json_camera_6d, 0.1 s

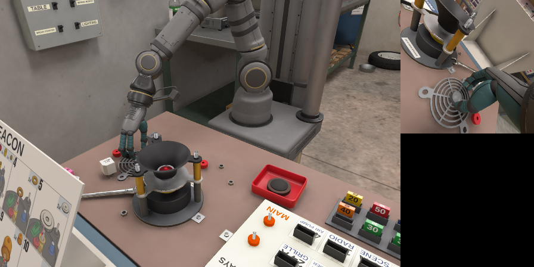R -161 42 754, 2 86 52, -46 47 -76, 37, tips 12 15 105, 20 64 106, 5 64 105. Base. Camera 470, -2 -85 -52
{"arm": {"position": [-0.161, 0.042, 0.754], "rotation": [0.890, 0.218, -0.402, -0.456, 0.471, -0.755], "gripper": 0.037, "thumb": [0.012, 0.015, 0.105], "index": [0.020, 0.064, 0.106], "middle": [0.005, 0.064, 0.105]}, "base": [0.000, 0.000, 0.000]}

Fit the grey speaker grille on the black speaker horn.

{"arm": {"position": [-0.161, 0.044, 0.755], "rotation": [0.891, 0.217, -0.399, -0.453, 0.472, -0.756], "gripper": 0.037, "thumb": [0.012, 0.014, 0.105], "index": [0.020, 0.064, 0.106], "middle": [0.005, 0.064, 0.105]}, "base": [0.000, 0.000, 0.000]}
